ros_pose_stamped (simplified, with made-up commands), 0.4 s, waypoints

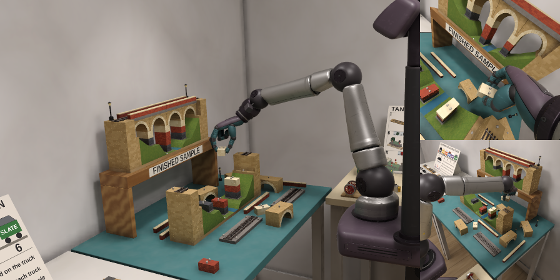R 628 -72 200, 11 21 -97, 94 29 17, 24, tips 15 27 124, 24 65 125, 6 66 125, -10 42 56, -22 41 51. Camera -161 1477 643, 46 -86 -23, -88 -46 -6
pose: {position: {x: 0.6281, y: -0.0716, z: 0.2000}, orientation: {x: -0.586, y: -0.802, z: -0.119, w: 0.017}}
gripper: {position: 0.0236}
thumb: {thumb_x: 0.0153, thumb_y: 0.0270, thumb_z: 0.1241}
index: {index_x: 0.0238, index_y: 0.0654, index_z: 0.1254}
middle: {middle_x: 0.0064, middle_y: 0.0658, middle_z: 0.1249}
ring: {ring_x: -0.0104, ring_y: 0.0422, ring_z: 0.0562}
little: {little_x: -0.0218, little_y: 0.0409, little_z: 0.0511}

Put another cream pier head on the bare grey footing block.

pose: {position: {x: 0.6057, y: 0.0406, z: 0.2129}, orientation: {x: -0.368, y: -0.922, z: -0.112, w: 0.050}}
gripper: {position: 0.0085}
thumb: {thumb_x: 0.0162, thumb_y: 0.0412, thumb_z: 0.1204}
index: {index_x: 0.0227, index_y: 0.0579, index_z: 0.1234}
middle: {middle_x: 0.0061, middle_y: 0.0608, middle_z: 0.1234}
ring: {ring_x: -0.0102, ring_y: 0.0421, ring_z: 0.0561}
little: {little_x: -0.0213, little_y: 0.0409, little_z: 0.0510}
